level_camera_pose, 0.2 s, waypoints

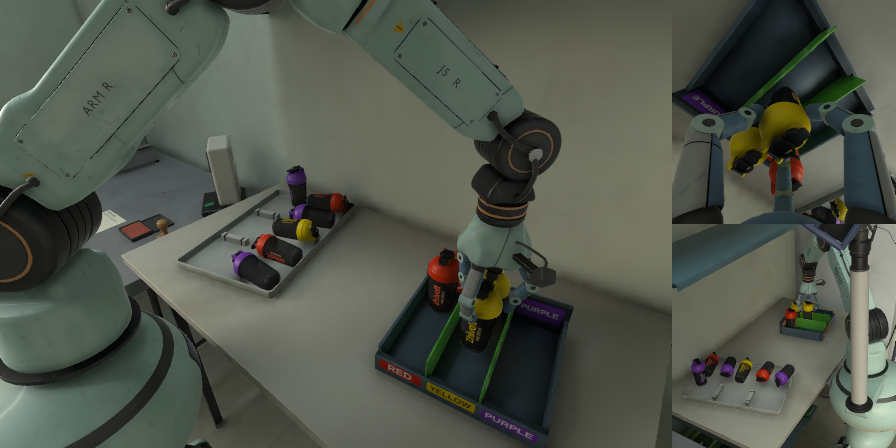R 203 398 419, 0 100 0, -97 0 26, 54, tips 0 -34 146, 30 17 146, -31 17 146. Base. Camera 516, -3 51 86, 100 5 0
R551600355500600500403500526054t500500500i500500500m500500500 B500500500

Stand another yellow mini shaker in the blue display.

R550602355500600500403500524039t500510497i487492496m513493496
